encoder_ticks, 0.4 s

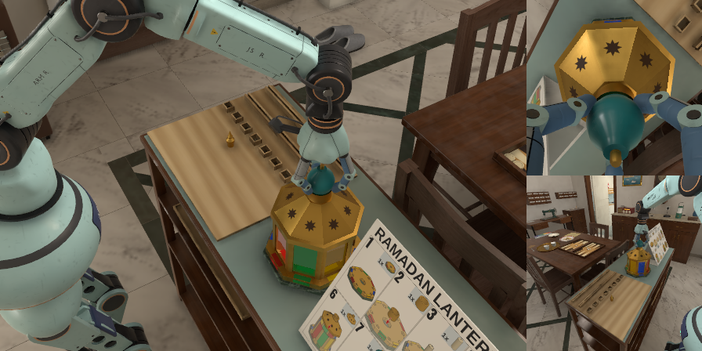R joints 34 34 78 3 63 -44, 479 -330 235, 0 -1 -100, 99 15 0, 42, tips 0 -28 146, 25 15 146, -26 15 147. Torso joints 310. Base. Camera 29 -915 1052, 33 59 -74, 87 -50 -1
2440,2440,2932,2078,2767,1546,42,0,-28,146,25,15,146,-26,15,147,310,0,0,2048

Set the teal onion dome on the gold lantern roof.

2440,2441,2932,2078,2767,1546,49,0,-32,146,29,17,146,-30,17,147,310,0,0,2048
